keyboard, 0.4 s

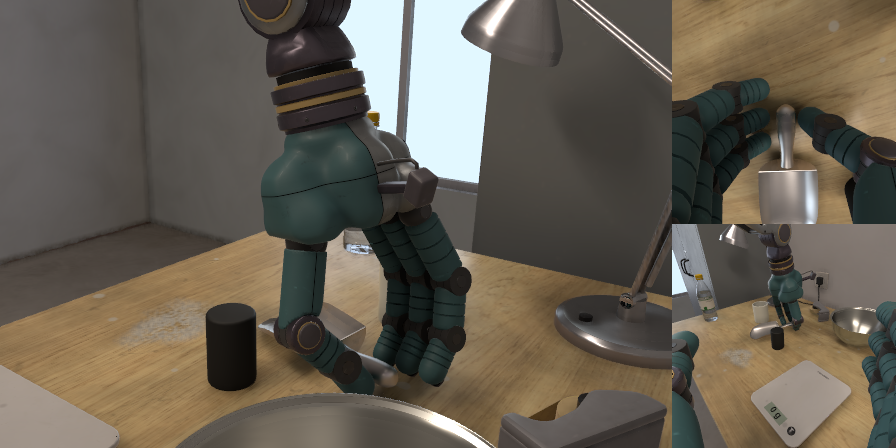R -435 80 434, 96 7 28, 28 3 -96, 202, tips 0 -119 232, 37 116 235, 0 116 235, -37 116 235. L 54 302 541, 26 96 -9, -81 16 -57, 33, tips 0 31 232, 37 -29 234, 0 -30 234, -37 -29 235. Camera 340, 1 29 96, 100 -3 0

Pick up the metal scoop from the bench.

L> a3 f1 w2 i1 l1 index 0 -1 0
